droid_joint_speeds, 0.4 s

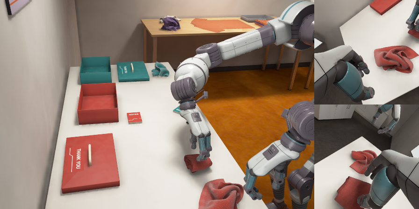R joints 94 16 -75 72 95 -60 -43, 777 155 91, 0 5 -100, 0 100 5, 60, tips 22 18 153, 30 98 154, 6 98 154. L joints 82 69 -55 97 73 -74 16, 715 471 166, -25 3 -97, -96 14 25, 41, tips 22 -27 153, 29 -89 155, 6 -89 154. Torso joints 463. Base. Camera 1248 976 789, -30 -83 -47, -94 33 2

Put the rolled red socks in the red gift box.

[-0.12, 0.19, 0.07, 0.18, 0.06, 0.22, 0.03, 0.49, 0.000, 0.000, 0.000, 0.000, 0.000, 0.000, 0.000, 0.002, 0.000, 0.00, 0.00, 0.00, 0.00, 0.00, 0.00, 0.00, 0.66, 0.000, 0.000, 0.000, 0.000, 0.000, 0.000, 0.000, 0.000, 0.000, -0.001, 0.000, 0.000, 0.000]
